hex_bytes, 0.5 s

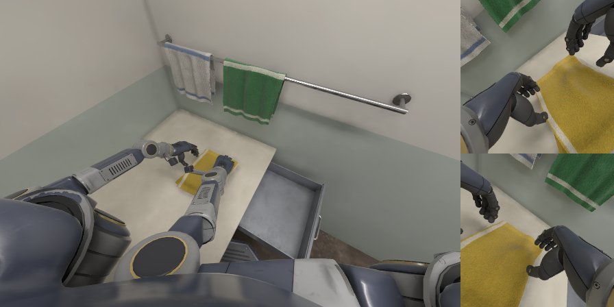R -48 625 358, -8 97 24, 33 -20 92, 51, tips 15 14 124, 21 80 125, 4 80 126, -13 81 122, -28 82 109. L -192 636 418, 16 99 1, -60 10 -79, 52, tips 15 -14 125, 21 -80 125, 4 -80 125, -13 -80 122, -28 -82 109. Base. Head 9 54. Camera 1529, 0 81 58, 100 0 0

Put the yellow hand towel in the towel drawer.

89381883184488577777A80080080080080080080080080080080080080080080080080080080080080075A800800800800800800800800800800800800800800800800800800800800
